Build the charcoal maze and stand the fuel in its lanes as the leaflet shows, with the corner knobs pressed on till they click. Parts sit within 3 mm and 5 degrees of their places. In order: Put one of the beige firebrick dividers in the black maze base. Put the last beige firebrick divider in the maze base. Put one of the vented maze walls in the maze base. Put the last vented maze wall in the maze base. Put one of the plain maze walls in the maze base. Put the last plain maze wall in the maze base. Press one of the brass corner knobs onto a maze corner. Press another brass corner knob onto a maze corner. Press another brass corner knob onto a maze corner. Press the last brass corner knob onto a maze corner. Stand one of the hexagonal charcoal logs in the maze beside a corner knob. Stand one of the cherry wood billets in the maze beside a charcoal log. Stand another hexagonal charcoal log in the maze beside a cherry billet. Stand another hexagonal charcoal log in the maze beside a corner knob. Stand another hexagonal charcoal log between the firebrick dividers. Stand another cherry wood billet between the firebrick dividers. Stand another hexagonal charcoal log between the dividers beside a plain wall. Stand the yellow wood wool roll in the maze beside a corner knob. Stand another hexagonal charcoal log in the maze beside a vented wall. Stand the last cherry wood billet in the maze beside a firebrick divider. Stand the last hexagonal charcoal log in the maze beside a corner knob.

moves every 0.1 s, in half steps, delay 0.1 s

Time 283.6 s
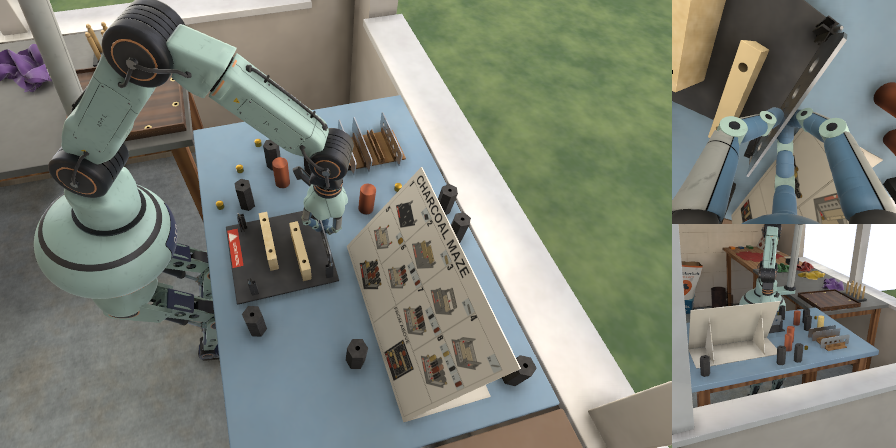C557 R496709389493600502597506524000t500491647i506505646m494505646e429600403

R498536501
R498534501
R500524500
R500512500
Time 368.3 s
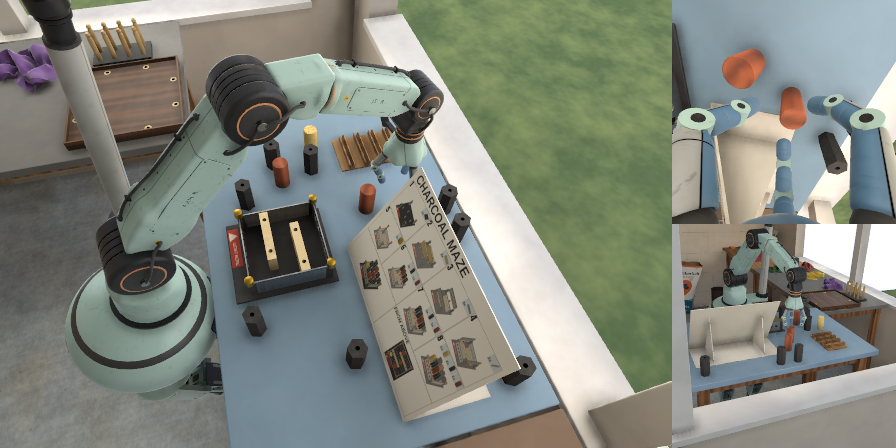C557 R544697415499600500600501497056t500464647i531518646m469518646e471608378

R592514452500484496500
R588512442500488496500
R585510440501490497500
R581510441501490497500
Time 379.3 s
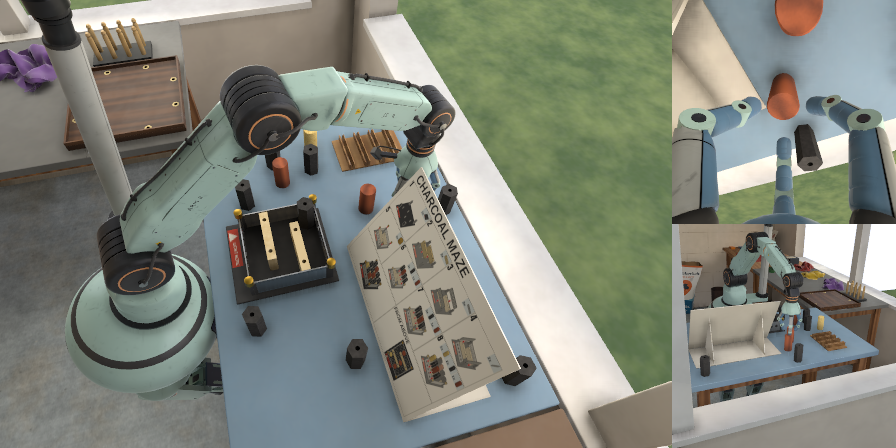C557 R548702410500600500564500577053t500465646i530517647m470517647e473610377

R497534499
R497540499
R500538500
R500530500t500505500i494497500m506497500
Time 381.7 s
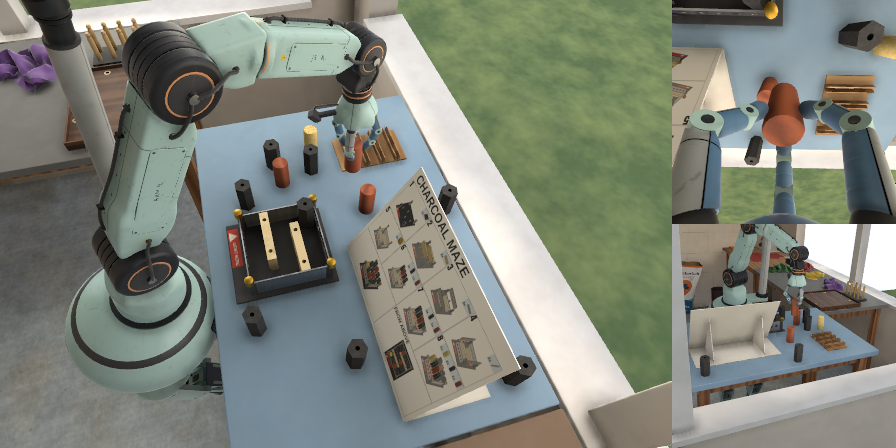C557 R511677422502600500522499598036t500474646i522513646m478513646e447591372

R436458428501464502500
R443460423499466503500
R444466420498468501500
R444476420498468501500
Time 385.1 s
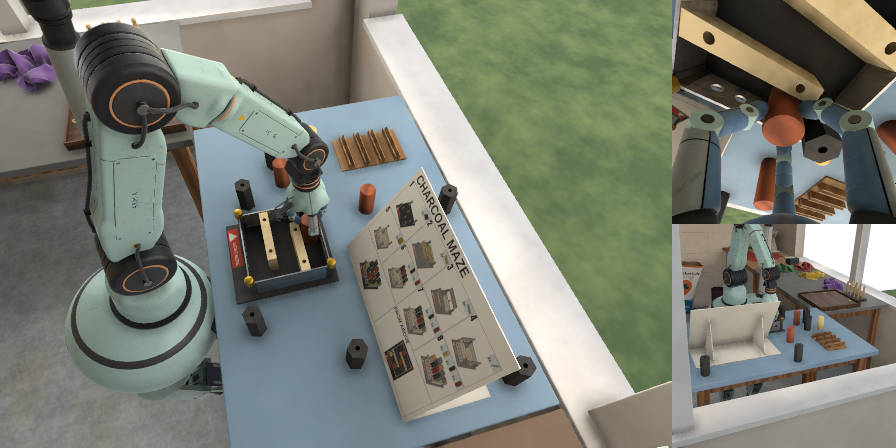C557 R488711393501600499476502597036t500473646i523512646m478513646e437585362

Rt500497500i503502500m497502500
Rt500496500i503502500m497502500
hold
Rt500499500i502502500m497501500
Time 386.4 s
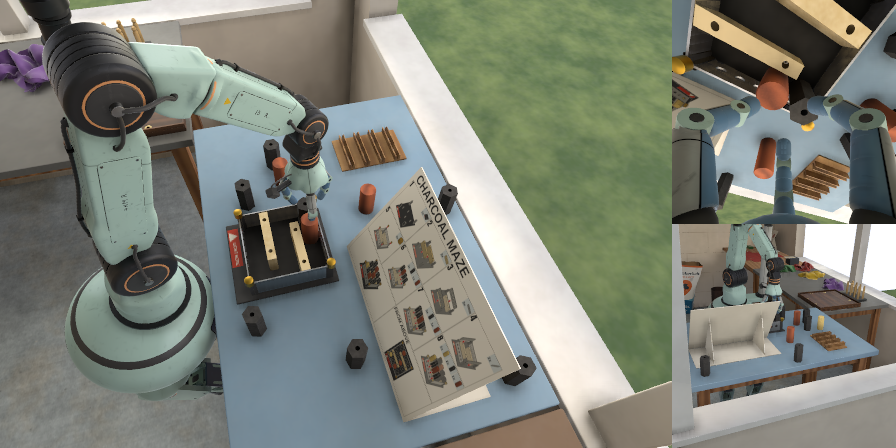C557 R488698400501600499480501598055t500464646i531518646m469518646e431583359

R499500604501516502500
R499502604501518502500
R501504603503518501500
R499504604503518501500
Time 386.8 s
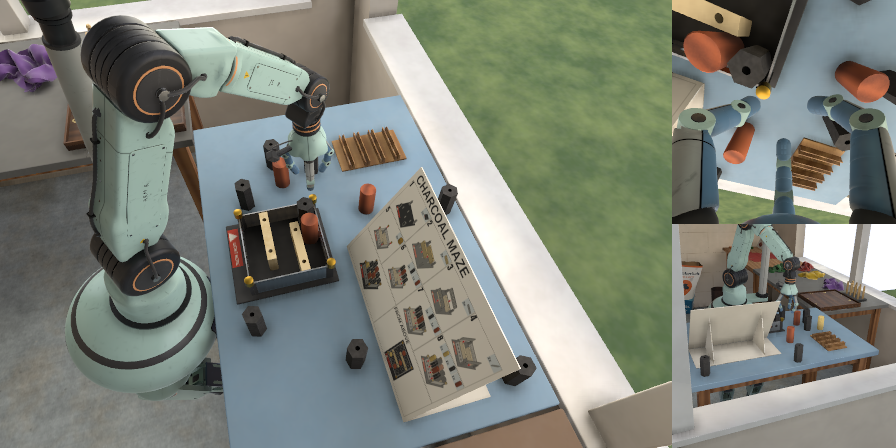C557 R488697422500600498492502600055t500464647i531518646m469518646e438586368

R499504604503518501500
R499504599502516499500
R500508588502514499500
R500518559503510501500
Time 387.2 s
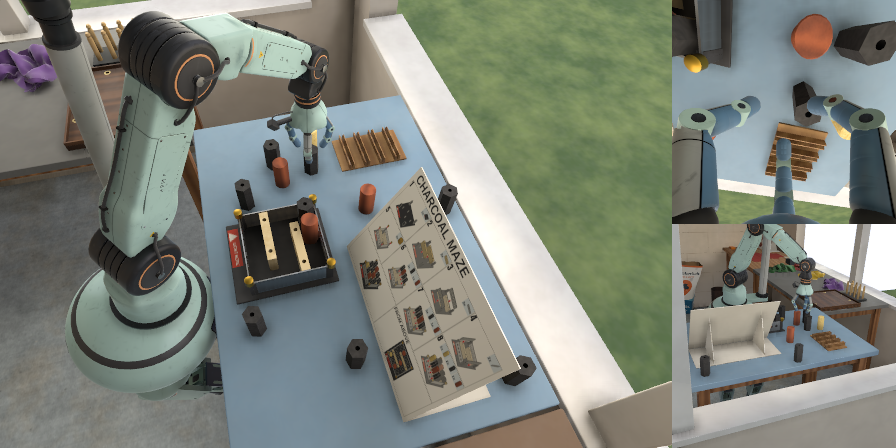C557 R487698444500600499505501600055t500464647i531518646m469518646e444592381

R500526529
R500518509
R501506502502500499500
hold
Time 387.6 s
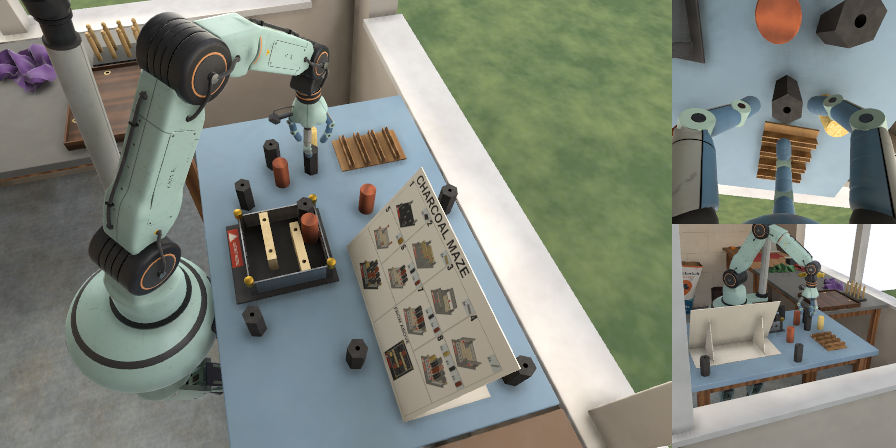C557 R487702450499600499508501600055t500464647i531518646m469518646e447596388

hold
R499512498500502500500
R498524496
R499534498
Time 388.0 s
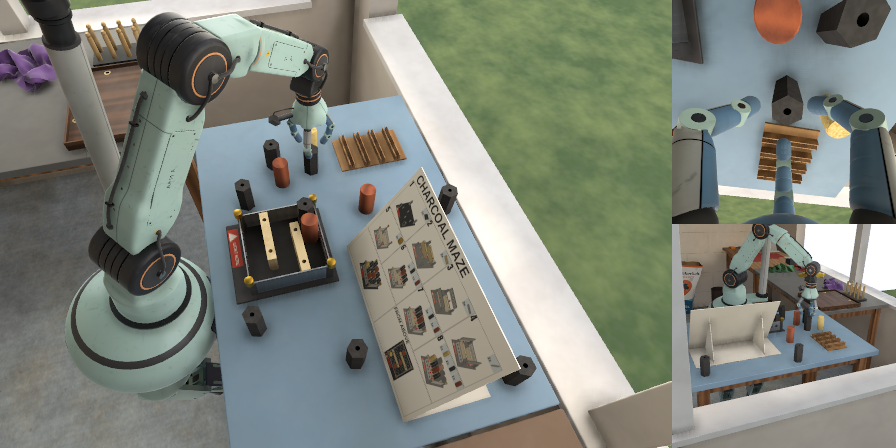C557 R487704450500600500509500600055t500464647i531518646m469518646e447596388

R502538499502502499500
R502536499
R499528498
R497516499
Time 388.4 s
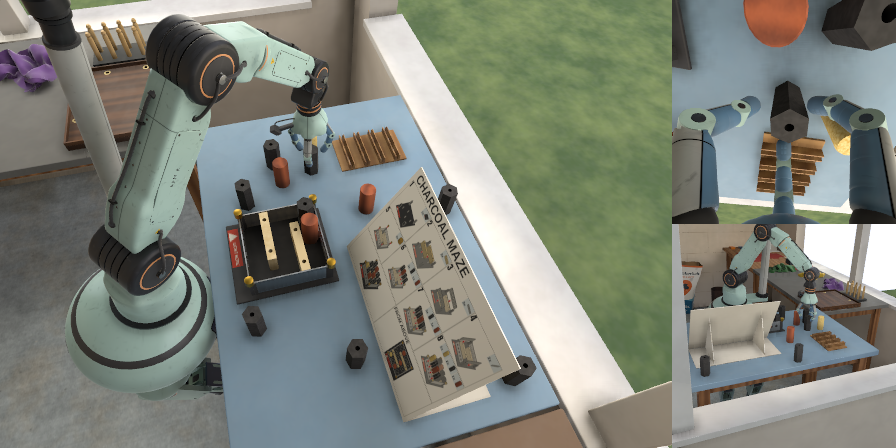C557 R488711449500600500510500600055t500464647i531518646m469518646e449598390

hold
hold
Rt500506500i495497500m505498500
Rt500513500i490494500m510495500
Rt500513500i490494500m510495500
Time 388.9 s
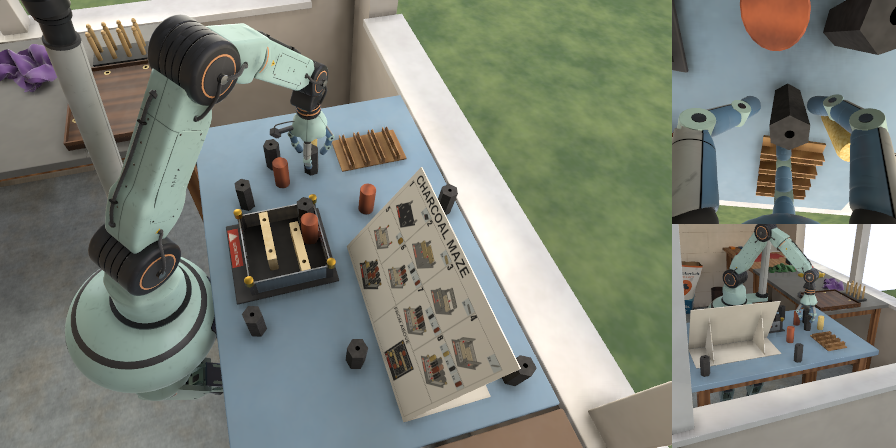C557 R487712449500600500510500600053t500466647i530517646m470517646e449599391

Rt500506500i491495500m509495500
Rt500501499i498499499m502499499
Rt500504498i493497497m506497497
Rt500508497i488495495m511495495
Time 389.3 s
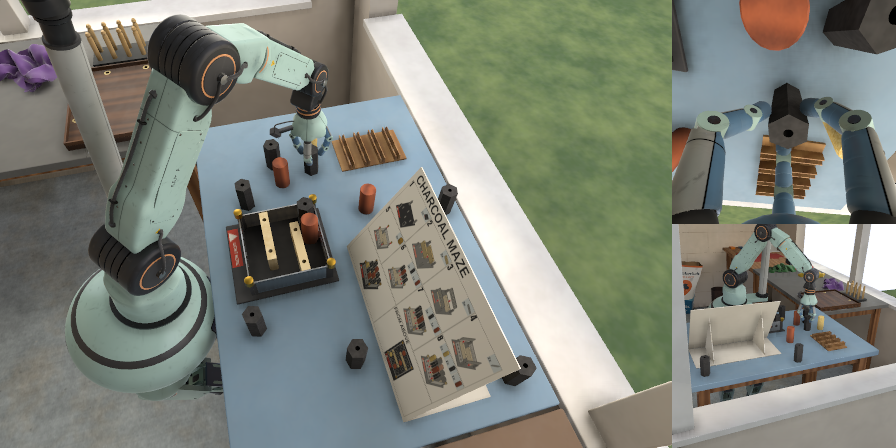C557 R487712449500600500510500600038t500476647i525513647m475514647e449599391

Rt500509496i486493494m514493494
R500496500
R501480502
R502460499
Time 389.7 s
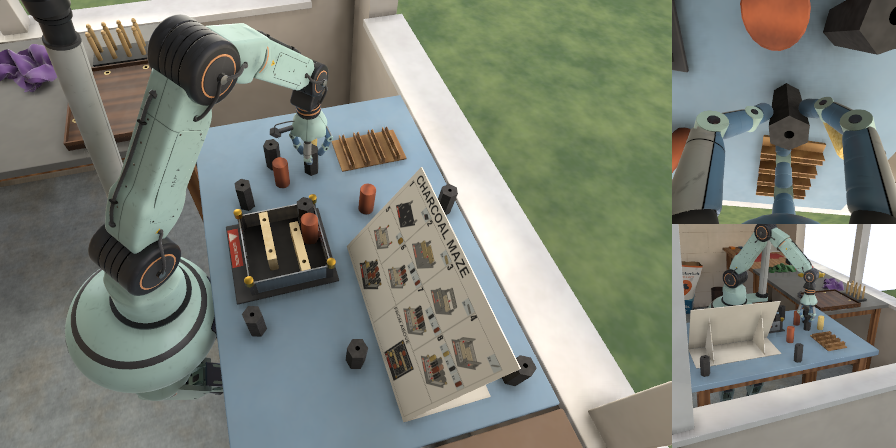C557 R487712449500600500510500600035t500479645i524512647m476513646e449599391

R502434495500498500500t500507498i486495495m513494495
R501412487
R501408464500496500500
R503418439500492500500
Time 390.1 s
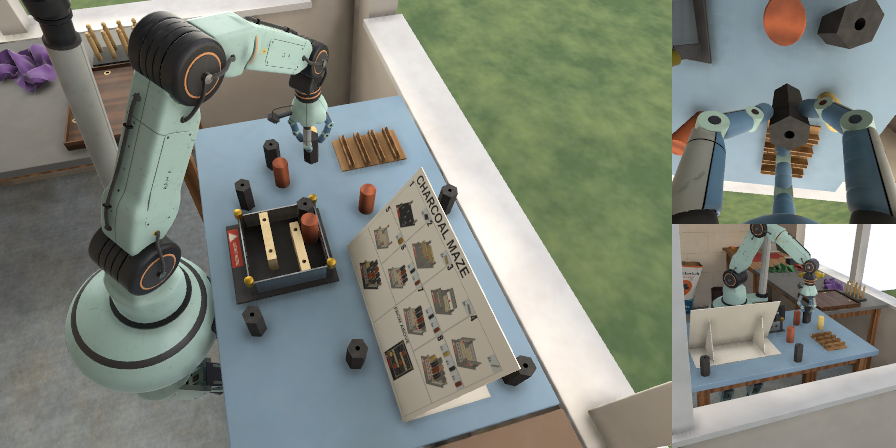C557 R487696447500600501508499600034t500479646i524512647m476513646e446594385

R505444414498488501500
R507468398498486501500
R506484392498484501500
R505490390497484499500
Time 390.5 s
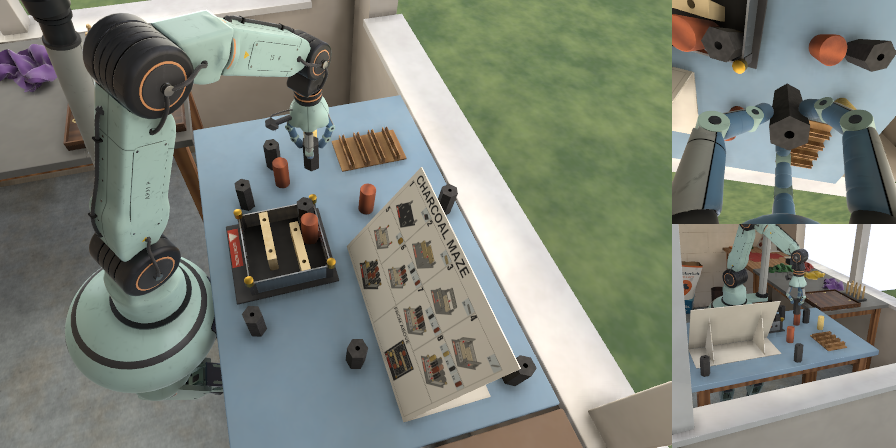C557 R489686428500600501499499600034t500479646i524512647m476513646e438587371

R507492389497484499500
R507492389498484501500t500506497i486495494m514495495
R507492389498484501500
R507494389498484501500
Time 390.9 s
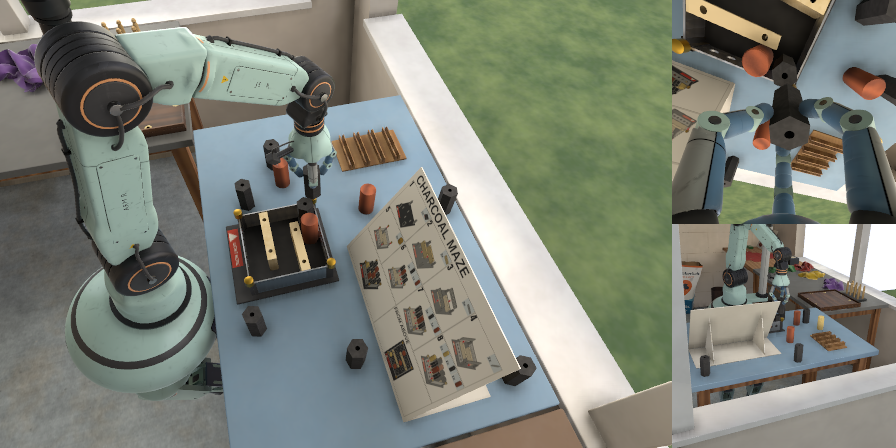C557 R490684404500600501487499599034t500479646i524512646m476513646e430582358

R506494396497486499500
R504498408497488499500
R503510435498490501500
R502522466
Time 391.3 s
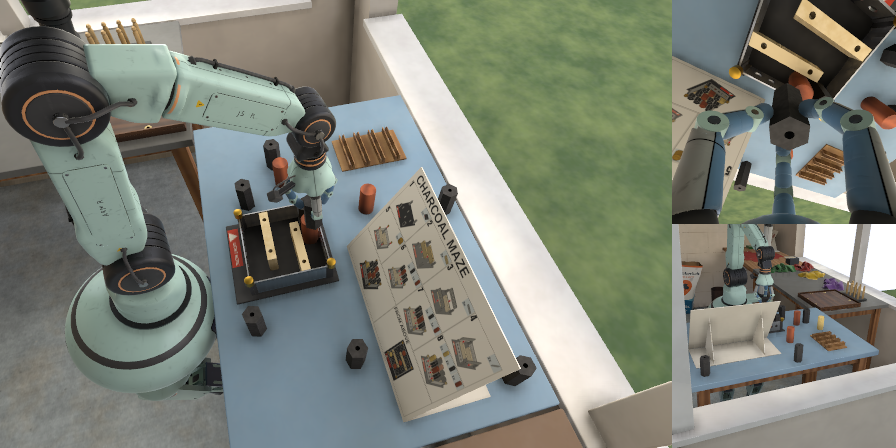C557 R491683383501600501477500597034t500479645i524512646m476513646e421580353

R502518486
hold
hold
R500500500499500498500
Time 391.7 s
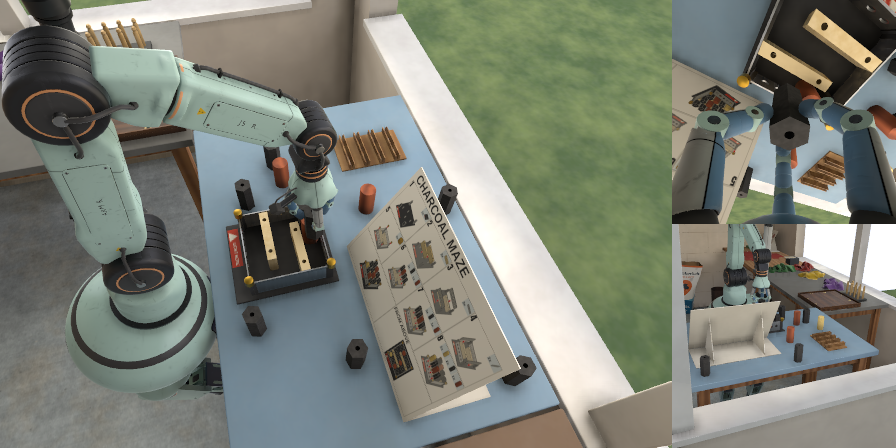C557 R491686380500600500476500597034t500479645i524512646m476513646e421581353

Rt500506498i485496495m515496495
hold
hold
R498502501503500501500
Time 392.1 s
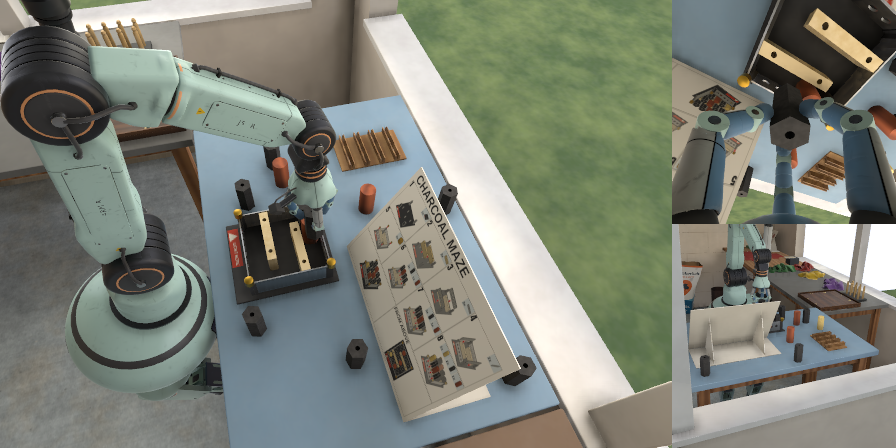C557 R491686380501600500476501597034t500479645i524513647m476514646e421581353

R497506499
R499516498503500501500
R500526500
R500536500
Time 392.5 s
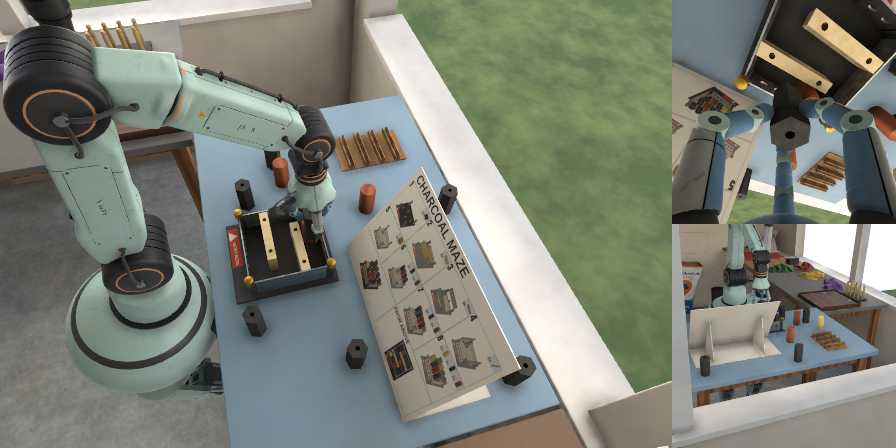C557 R491689380500600502476499597034t500479645i524513647m476514646e422581353

R500544500
R500554500
R498560501
R498558501
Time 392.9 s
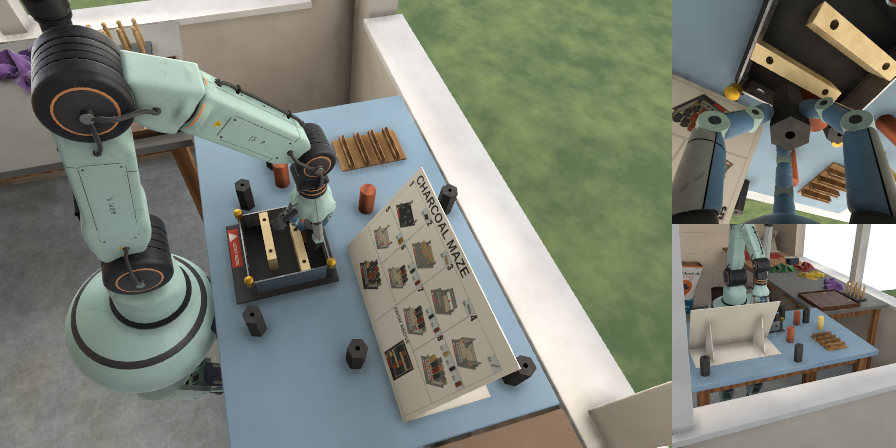C557 R491699380500600501476499597034t500479645i524513647m476514646e428582355

R497552499
R499538498
R500524500t500504498i484496494
R500512500
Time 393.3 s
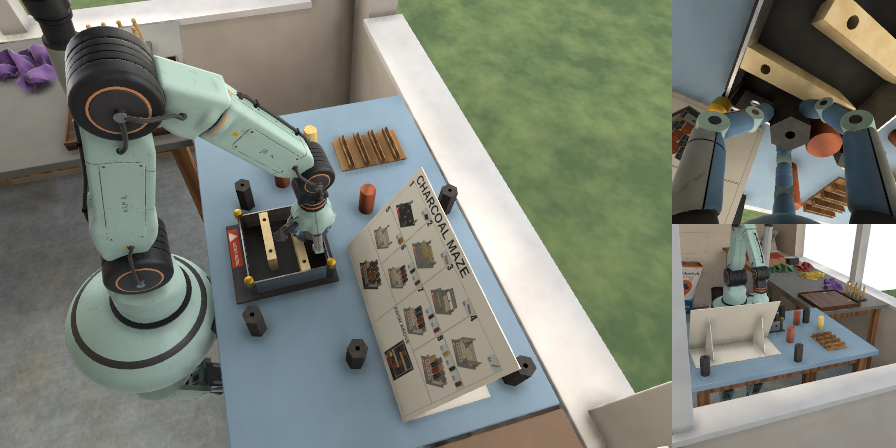C557 R491710380500600501476499597035t500479645i524513647m476514646e435584358

hold
Ri485496494
hold
Rt500504499
R500500500
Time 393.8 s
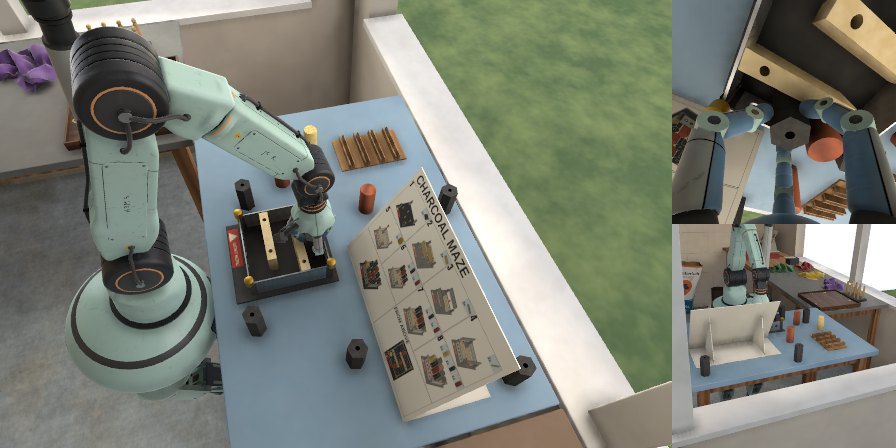C557 R491710380500600501476499597035t500479645i524513646m476514646e436584359

R502502499501502502500t500503499i488497496m512497496
Rt500501499i496499499m504499499
Rt500499500i501501500m499500500
Rt500497500i502502500m497502500
